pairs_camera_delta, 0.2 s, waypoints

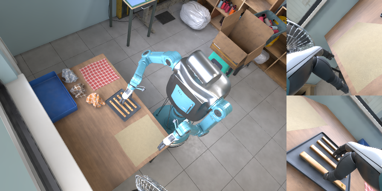R -138 40 1646, -13 48 87, -70 58 -42, 66, tips 15 6 125, 21 87 125, 4 87 125. L 159 346 1465, -14 48 87, 78 -49 39, 96, tips 15 12 123, 21 -106 124, 4 -106 125. Base. Camera 1505, 13 -48 -87

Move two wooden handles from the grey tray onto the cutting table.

R: position x=-1 y=+5 z=+10 grip=-1 thumb thumb_x=+0 thumb_y=+0 thumb_z=+0 index index_x=+0 index_y=+0 index_z=+0 | L: position x=+0 y=+0 z=+0 rotation rx=+0.0 ry=+0.0 rz=-0.1 | base forward=+0 left=+0 turn_left=+0.0
